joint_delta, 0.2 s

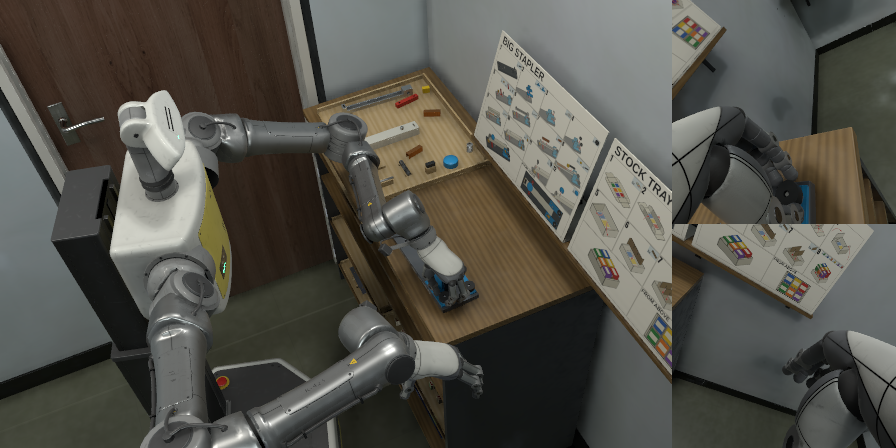R joints 48 104 -40 111 -91 58 -150, 532 -422 253, 0 0 -100, 100 -1 0, 104, tips 9 -10 133, 25 112 135, 7 113 135, -11 113 131. L joints 61 30 -69 109 42 -66 46, 604 -71 45, 0 0 -100, -70 71 0, 23, tips 15 -30 133, 25 -67 135, 6 -72 134, -11 -46 60. Torso joints 714. Base. Camera 442 -1109 1428, -4 69 -72, 99 -9 -13

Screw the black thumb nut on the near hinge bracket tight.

R500501500500501499500500 L501499500498501501499514t499505500i500490500m500493501r500501506 B500500500
